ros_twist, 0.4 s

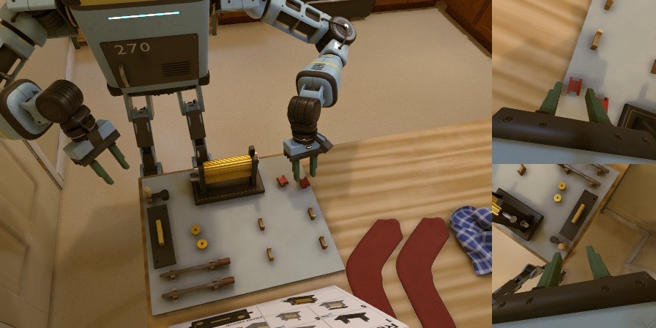R 438 -130 180, 30 31 -90, 71 -70 0, 44. L 465 378 56, 38 5 -93, 13 -99 0, 42. Base. Camera 971 38 872, -57 17 -80, 24 97 4

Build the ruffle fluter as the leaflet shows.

right_twist: {linear: {x: 0.000, y: 0.000, z: 0.000}, angular: {x: 0.00, y: 0.00, z: 0.00}}
right_gripper: {position: 0.044}
left_twist: {linear: {x: 0.018, y: 0.002, z: -0.045}, angular: {x: 0.00, y: 0.00, z: 0.00}}
left_gripper: {position: 0.042}
cmd_vel: {linear: {x: 0.000, y: 0.000}, angular: {z: 0.000}}
